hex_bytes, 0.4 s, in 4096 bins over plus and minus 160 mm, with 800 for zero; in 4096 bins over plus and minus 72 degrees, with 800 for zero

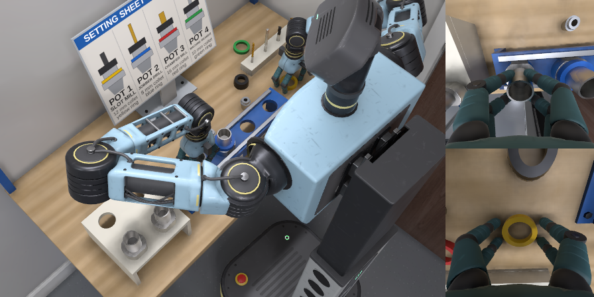R 222 1286 1041, 0 100 0, -71 0 -71, 60, tips 18 -38 132, 19 38 132, -19 38 131, -19 -39 131. L -61 1147 658, 0 100 0, 74 0 67, 12, tips 21 13 128, 19 -15 129, -19 -13 129, -19 15 130. Base. Camera 1301, 0 86 52, 100 0 0

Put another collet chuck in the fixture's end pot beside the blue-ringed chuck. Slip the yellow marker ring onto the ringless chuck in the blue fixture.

8008008008008008008457FC8417F68007CD7F78007BB7FE80083E7F480180782F800800800FFF80C83682C8007AB86680079F864800856871800800800
